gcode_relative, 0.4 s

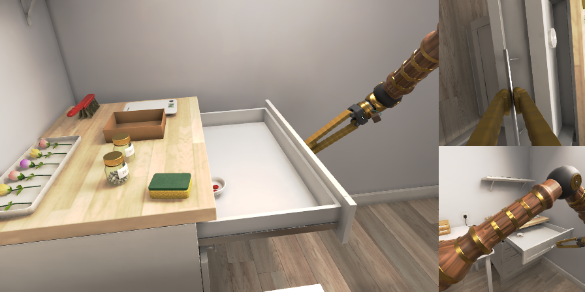R 766 -672 44, 57 60 -56, 39 41 83, 5. Camera 441 274 571, 56 -68 -47, -79 -61 -4

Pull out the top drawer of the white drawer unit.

G91 G1 X-29.6 Y-29.7 Z-1.0 A0.1 B0.0 C-0.1 S32.5
